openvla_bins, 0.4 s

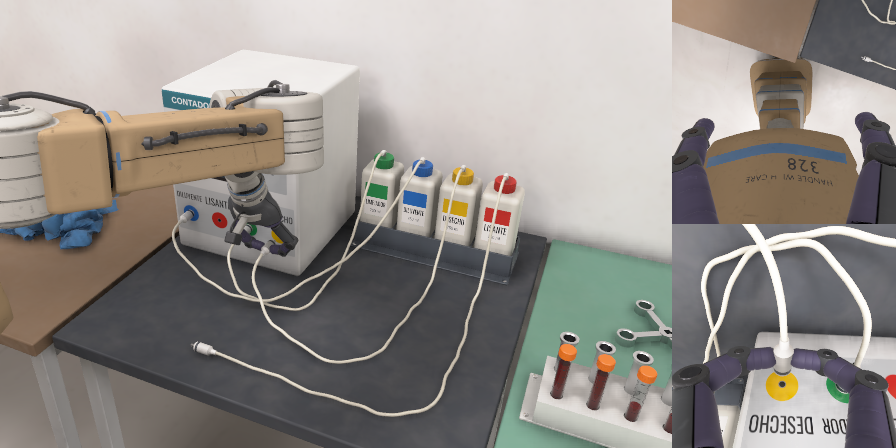R -120 49 1133, 12 65 75, -92 -21 34, 9, tips 0 -14 129, 0 12 129. L -524 -231 772, -2 86 51, 100 5 -5, 126, tips 0 75 146, 0 -74 147. Camera 695, 2 -86 -51

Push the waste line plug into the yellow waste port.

130 125 132 128 128 128 0 128 121 133 128 138 137 128 128 128 128 128 128 255 128 128 128 128 128 128
